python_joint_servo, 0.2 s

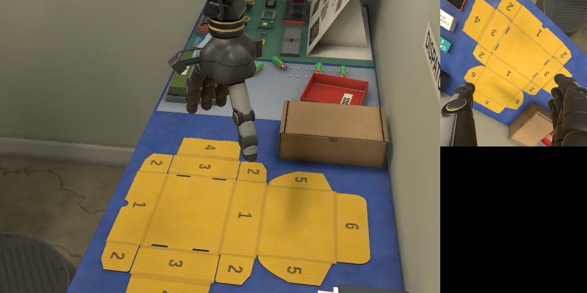R joints 50 53 5 94 -7 33 -132, 544 -521 1036, 0 0 -100, 0 100 0, 152, tips 0 -92 176, 30 90 178, 0 90 178, -30 90 178. Torso joints 769. Base. Camera 156 -1348 1610, 34 75 -57, 91 -41 0
arm.servo_j([0.879, 0.928, 0.085, 1.640, -0.124, 0.578, -2.295])
arm.gripper.move(0.152)
arm.move_thumb(0.000, -0.092, 0.176)
arm.move_index(0.030, 0.090, 0.178)
arm.move_middle(0.000, 0.090, 0.178)
arm.move_ring(-0.030, 0.090, 0.178)
torso.move(0.769)
base.move(0.000, 0.000, 0.000)

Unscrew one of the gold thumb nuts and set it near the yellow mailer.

arm.servo_j([0.878, 0.929, 0.084, 1.637, -0.124, 0.580, -2.294])
base.move(0.035, 0.000, 0.000)
